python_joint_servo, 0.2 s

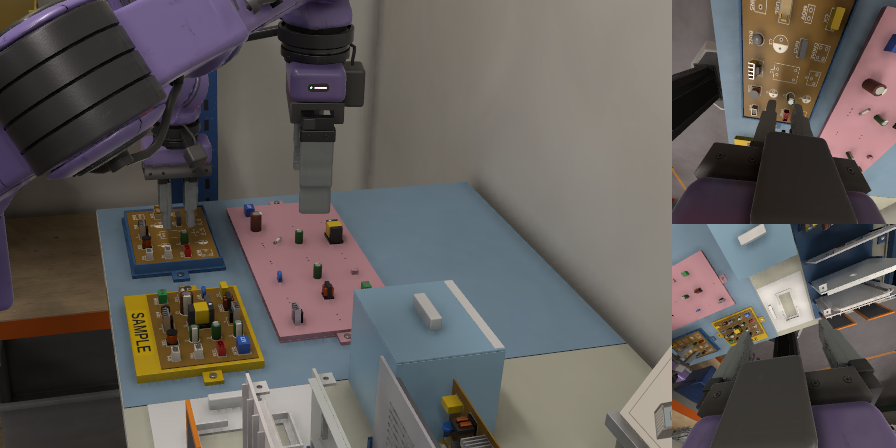R joints 154 54 49 114 90 112 -153, 413 -240 1115, 0 0 -100, -28 -96 0, 94. L joints 148 21 12 130 -44 -36 143, 380 221 865, 0 1 -100, 100 -10 0, 23. Torso joints 722. Base. Camera 106 -1045 1484, 35 83 -44, 93 -36 4
right.servo_j([2.694, 0.950, 0.852, 1.996, 1.563, 1.950, -2.670])
right.gripper.move(0.094)
left.servo_j([2.577, 0.365, 0.217, 2.277, -0.777, -0.628, 2.493])
left.gripper.move(0.023)
torso.move(0.722)
base.move(0.000, 0.000, 0.000)

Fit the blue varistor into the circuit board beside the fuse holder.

right.servo_j([2.693, 0.951, 0.852, 1.997, 1.563, 1.949, -2.668])
left.servo_j([2.398, 0.246, 0.419, 2.013, -0.623, -0.750, 2.539])
